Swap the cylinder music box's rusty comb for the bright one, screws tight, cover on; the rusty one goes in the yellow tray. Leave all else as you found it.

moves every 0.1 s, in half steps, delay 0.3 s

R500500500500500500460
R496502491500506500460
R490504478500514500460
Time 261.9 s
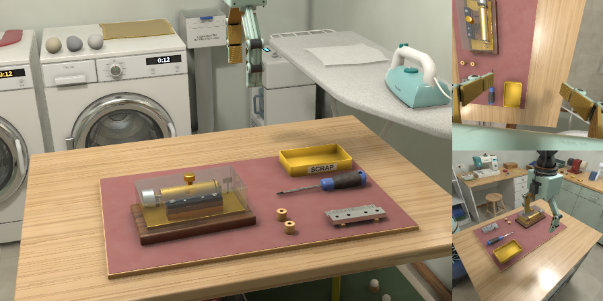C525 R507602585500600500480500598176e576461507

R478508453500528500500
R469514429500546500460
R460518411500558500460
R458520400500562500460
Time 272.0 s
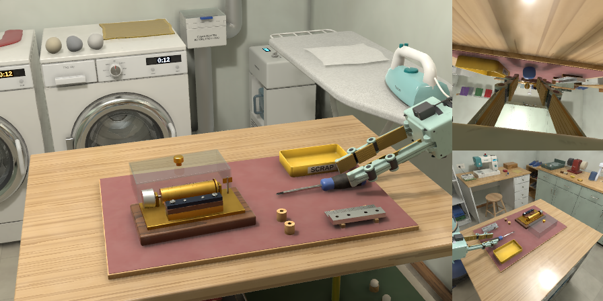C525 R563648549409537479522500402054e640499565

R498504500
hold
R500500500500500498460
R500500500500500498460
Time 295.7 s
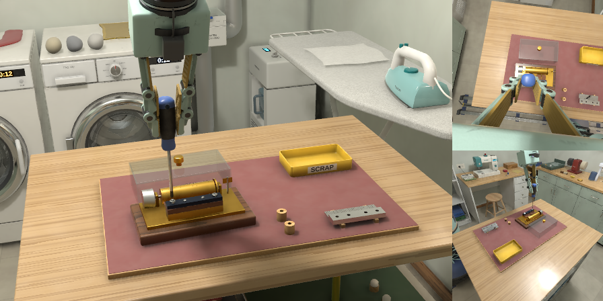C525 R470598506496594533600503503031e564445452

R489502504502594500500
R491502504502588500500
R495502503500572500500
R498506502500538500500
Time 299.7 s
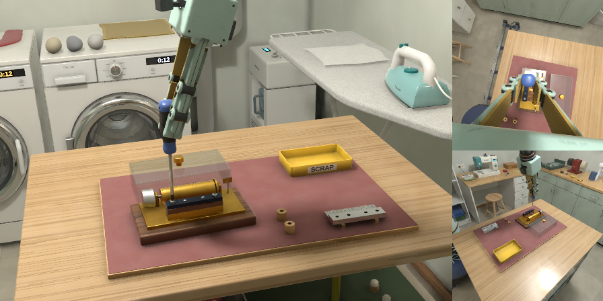C525 R472600510471594483458504591030e573446475

R490504500502408502500
R490504500502408502500
R490504498502408502500
R491504496502408502500
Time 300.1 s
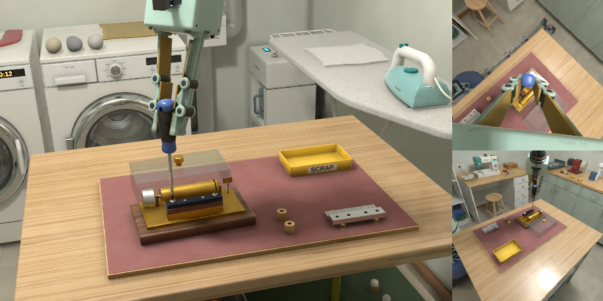C525 R470600512488594469411504545031e563456483

R491504496500408502500
R493504495500408502500
R493504495500410502500
R495504493499420504500
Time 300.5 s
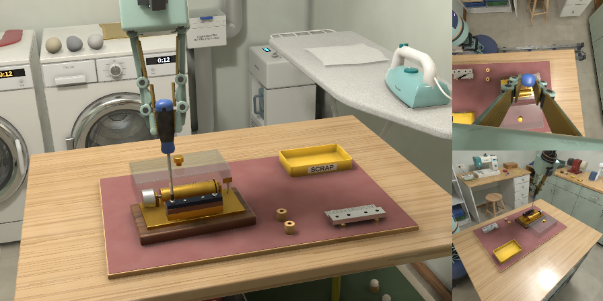C525 R468600512511594468403504478030e549467485

R497504493500436502500
R499504496500464502500
hold
hold
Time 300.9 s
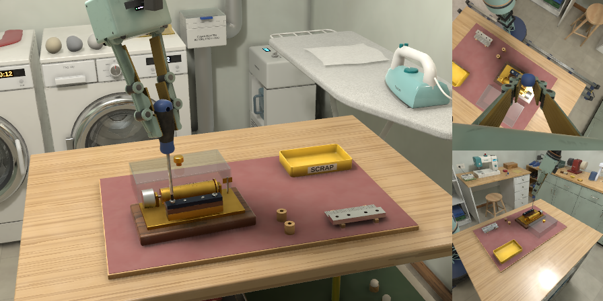C525 R467600510527594480432504427030e541472480

hold
R500500500500504500500
R500496500
R500490500500504500500
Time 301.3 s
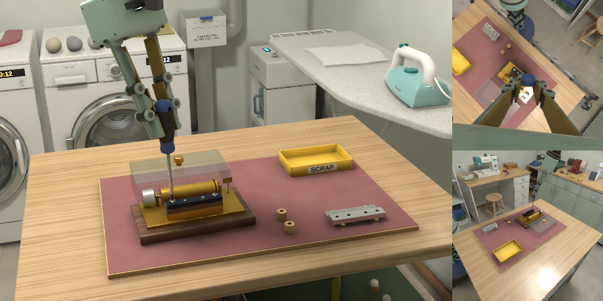C525 R467600511527594481435503424030e541472479

R500484500500506500500
R502484500500524500500
R504488503500544500500
R507492505500564500500
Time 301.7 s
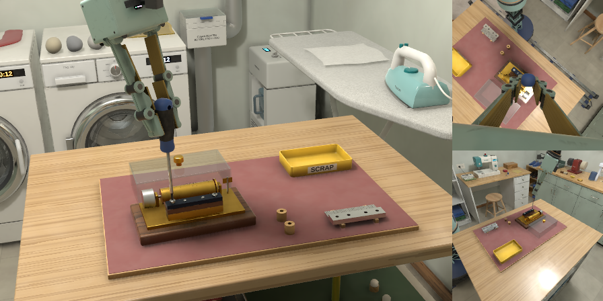C525 R467598510526594480431503427030e542471479

R509492506498578502500
R511494504498584502500
R513492507500584502500
R513496505500584500500
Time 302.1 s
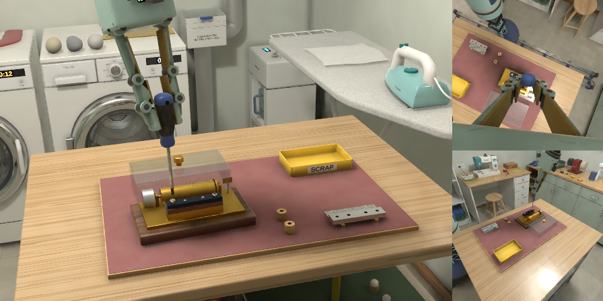C525 R468597511516594471408504462030e548467483

R518496503500582500500
R516498501500582500500
R518496499502582500500
R516498499502582500500
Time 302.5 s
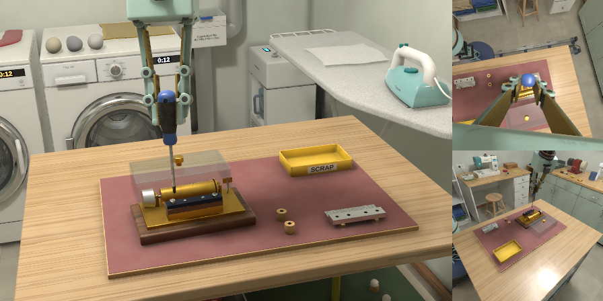C525 R471596512495594467403504524030e561457484

R517498497500584498500
R516498499500584498500
R517498497500580498500
R517498497502574498500
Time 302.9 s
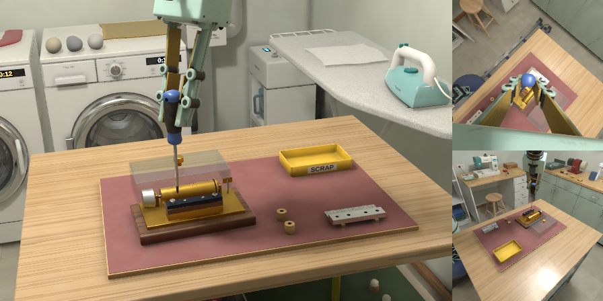C525 R475596512476594476436504577030e573447478

R515500497502568498500
R513500496500562498500
R511500496500558498500
R513498496498552498500
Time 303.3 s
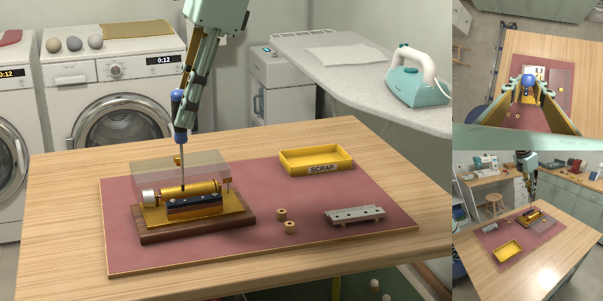C525 R478596511467594493488503599030e582440469

R513498498500548498500
R512500500500546498500
R510500500500542498500
R510502500500540498500
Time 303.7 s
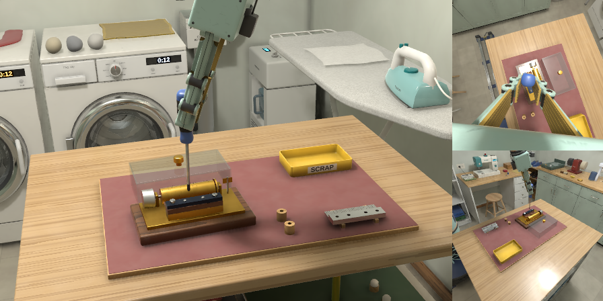C525 R481596511467594506528504596030e584437462

R512500500500540500500
R510500500500542500500
R510500502500542500500
R508500500500542498500
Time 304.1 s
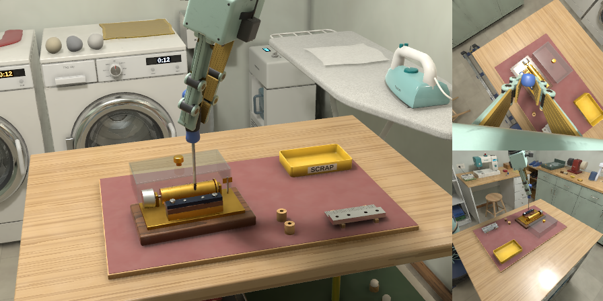C525 R483596511471594515556504583030e585435458

R508498500500542498500
R508500500500546500500
R506502501500550500500
R504500501500552498500
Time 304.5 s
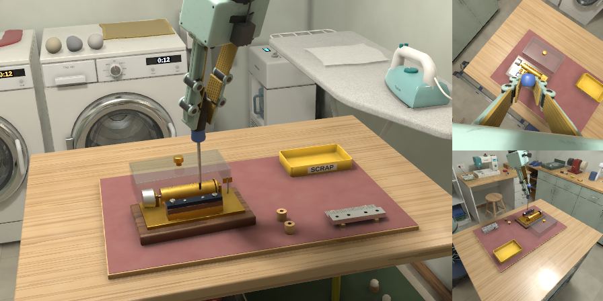C525 R485596511477594523579504562030e583435455

R504500501500558498500
R504500501502564500500
R502500500502572500500
R500500500500578498500
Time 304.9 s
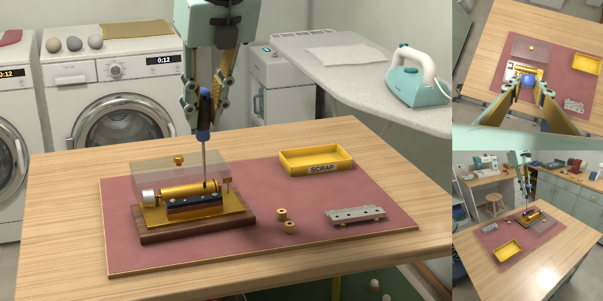C525 R487596511490595531598504521030e578437453

R499502504500582498500
R501502504500584500500
R499504504500584500500
R499506506500582500500
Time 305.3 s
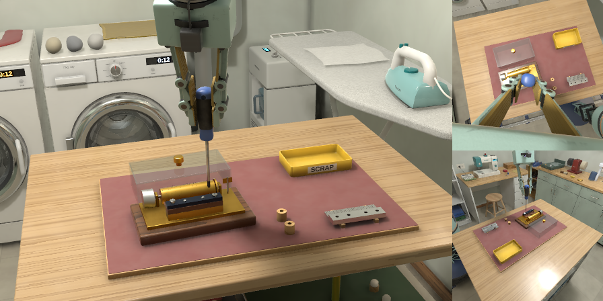C525 R487596511507595532595503470030e569443454

R499506508500582500500
R499506508500584500500
R499508508500580500500
R499510506498568500500
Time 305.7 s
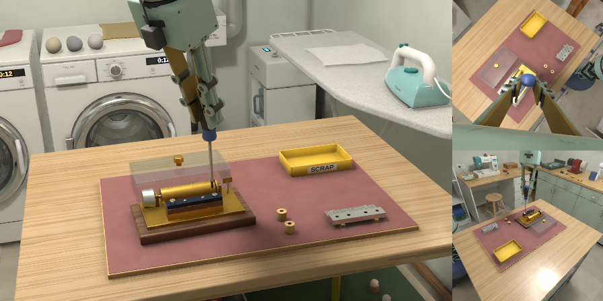C525 R487597513526595520553504415030e558450459

R501506504500548500500
R502504502500524500500
R500500500
hold
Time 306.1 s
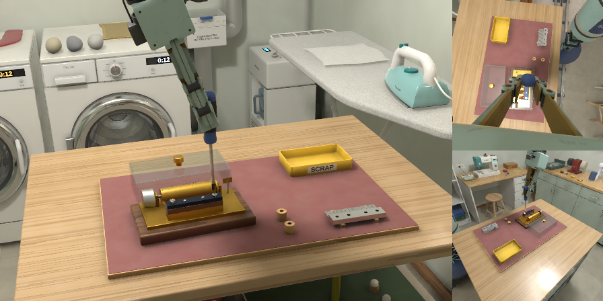C525 R487598514532594507513503401030e552457467

hold
hold
R500502500
R500506500502498500500
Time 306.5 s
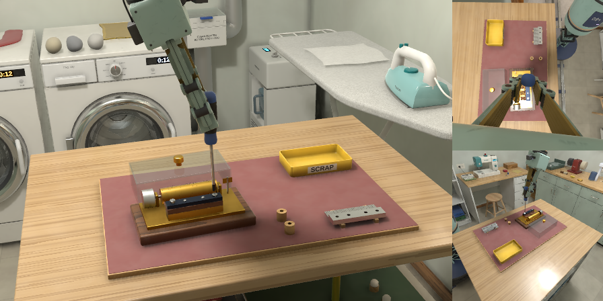C525 R487598514532594507510503401030e552457468

R500510500502496498500
R500510500500494500500
R500510500500492500500
R500506500500488500500
R500506498502482500500
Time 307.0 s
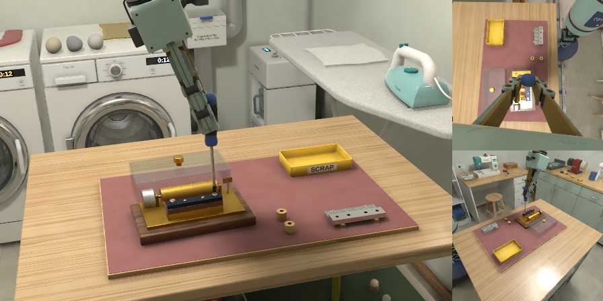C525 R487600514532594508513504401030e551458468

R500506498502480500500
R502504498500478500500
R500504500500474500500
R502504498500462500500
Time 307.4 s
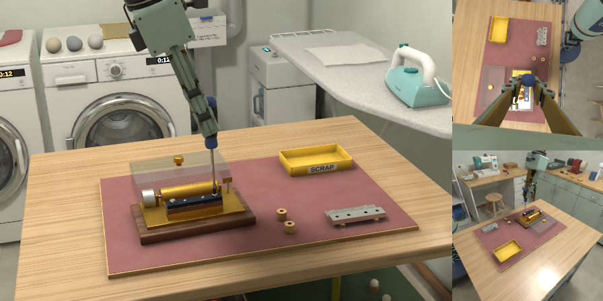C525 R487600514532594511523504403030e552457466

R503504496500448500500
R505504497500432500500
R505504497500422500500
R507504497498420500500
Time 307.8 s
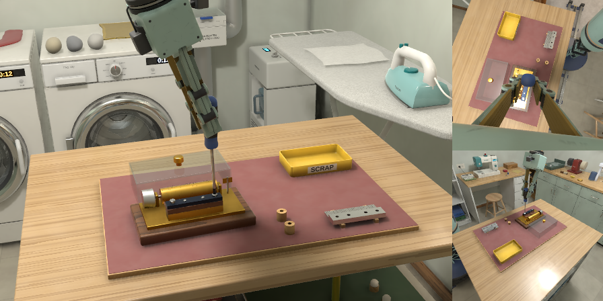C525 R487600513528594518546504411030e555453461

R507504497498420498500
R506504499499418496500
R506504499499420496500
R508504501498422498500
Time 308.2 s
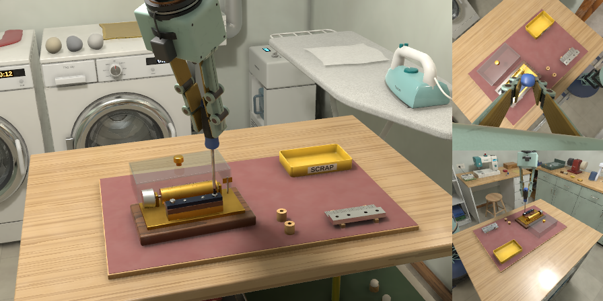C525 R489600512512594531587505450031e565445455

R508504501498424498500
R506504503499432496500
R504504503499442496500
R504504503501448496500
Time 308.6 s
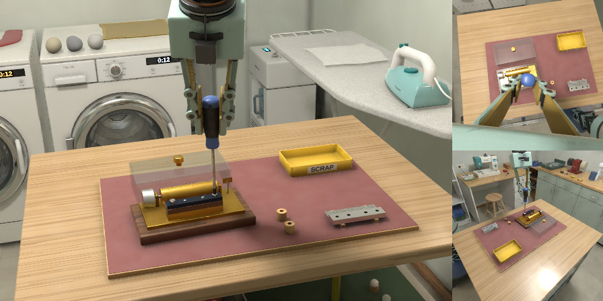C525 R490601512492594533599505509031e577438454

R506504503500452498500
R503504505500456498500
R501504504499460496500
R502502502500464498500
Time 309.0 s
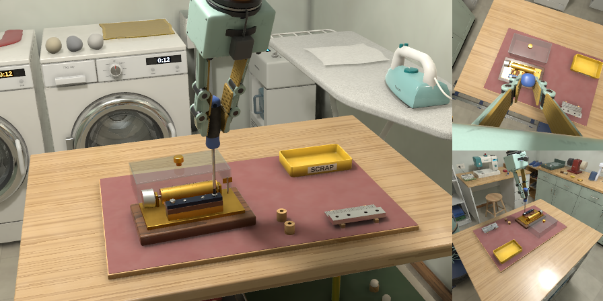C525 R491601512478594526583504555031e583436456

R504504503502466498500
R502504502500466498500
R501502504500466498500
R501502504500466498500
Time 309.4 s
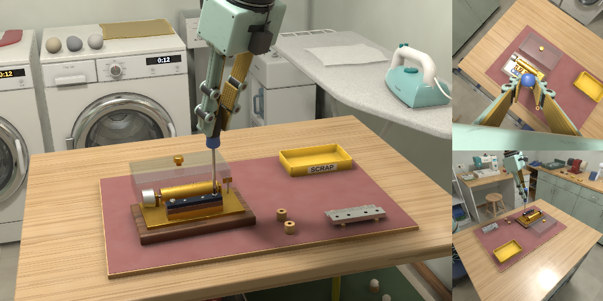C525 R492601513473594519567504574030e587435459

R502502502502464498500
R500502502502464498500
R499502504502462498500
R499502504502458498500
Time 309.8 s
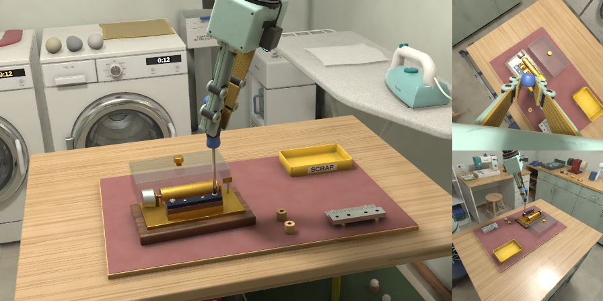C525 R492601514468594510541504591030e588435463

R499502504502454498500
R501502504502450500500
R501502504502444500500
R497502506502436498500
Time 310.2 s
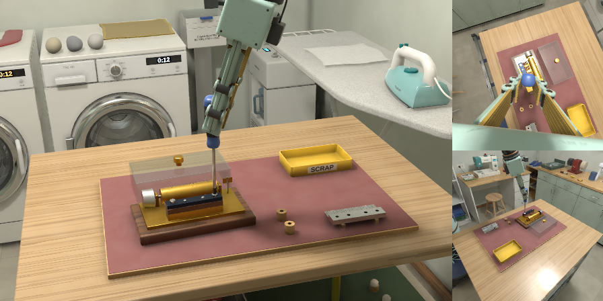C525 R492600515467594500511504599030e588436468

R495502505502428498500
R495502505500424500500
R495502505500422502500
R495502503502420502500
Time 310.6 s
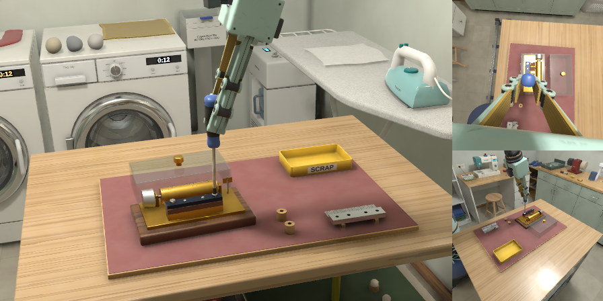C525 R492600516470595487470504595030e584440476

R493502503502420502500
R492502500502420502500
R492504500502418502500
R492502499502418502500
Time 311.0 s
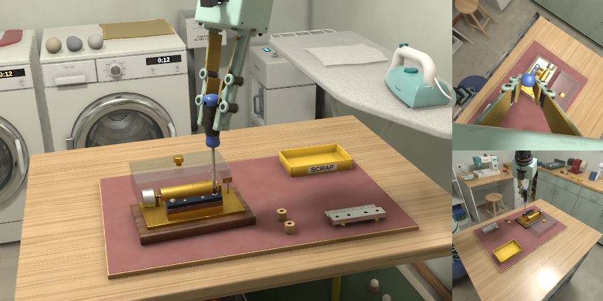C525 R491600517483594472421504562030e576448484

R492502499502420502500
R493502497500420500500
R493502497500420500500
R495502495500420502500
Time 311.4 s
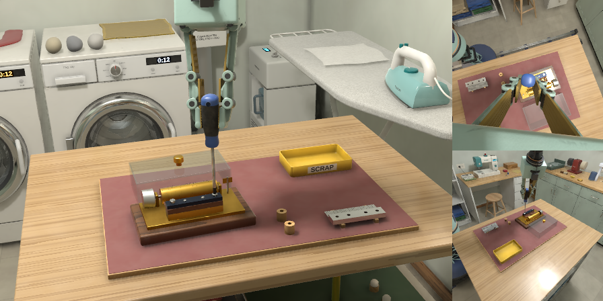C525 R489600518505594468400504497030e565456487

R497502493500426502500
R497502493500436502500
R497502495500456500500
R498502500498480500500
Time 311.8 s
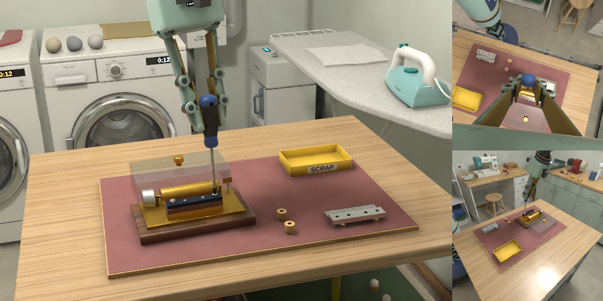C525 R488600517521594474415504447030e555461483

hold
hold
hold
R500500500500504500500
